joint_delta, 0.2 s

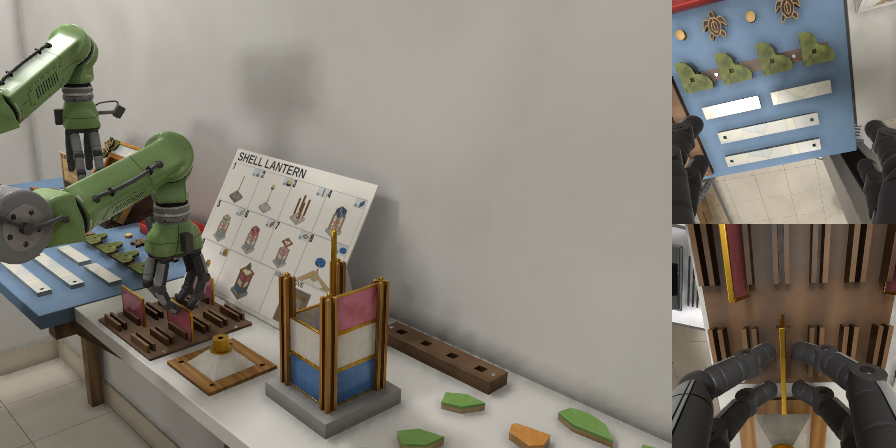R joints -31 -6 42 66 134 127 152, 438 20 67, 0 -1 -100, 97 24 0, 12, tips 18 -14 147, 18 14 147, -18 14 147, -18 -14 147. L joints 36 -36 89 65 72 -162 126, 359 402 224, 0 0 -100, 0 -100 0, 126, tips 18 74 147, 18 -74 147, -18 -74 147, -18 74 147. Torso joints 839. Base. Camera 158 -1080 561, 45 84 -30, 88 -47 1

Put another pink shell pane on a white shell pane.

R502499494504508491506501i500500500m500500500r500500500 L500500500500500500500500 B500500500
